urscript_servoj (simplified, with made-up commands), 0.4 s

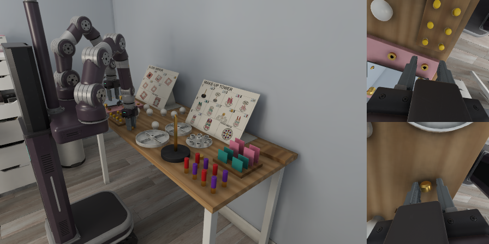R joints -35 27 33 108 -6 12 105, 321 -10 21, 1 -2 -100, -90 -45 0, 34. L joints 14 4 32 118 1 27 -96, 336 258 130, 0 -1 -100, -99 -15 0, 42. Torso joints 628. Base. Camera -228 -1181 600, 58 71 -40, 78 -62 1
right: servoj([-0.6183, 0.4649, 0.5792, 1.8870, -0.1093, 0.2168, 1.8337])
right: rq_move(162)
left: servoj([0.2464, 0.0618, 0.5501, 2.0572, 0.0096, 0.4726, -1.6719])
left: rq_move(141)
set_torso([0.628])
set_base([0.000, 0.000, 0.0000])

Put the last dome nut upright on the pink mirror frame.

right: servoj([-0.4036, 0.3432, 0.8262, 1.7169, 0.7729, 0.3787, 0.7716])
left: servoj([0.2462, 0.0618, 0.5500, 2.0572, 0.0086, 0.4730, -1.6708])
set_base([0.000, 0.000, 0.0001])
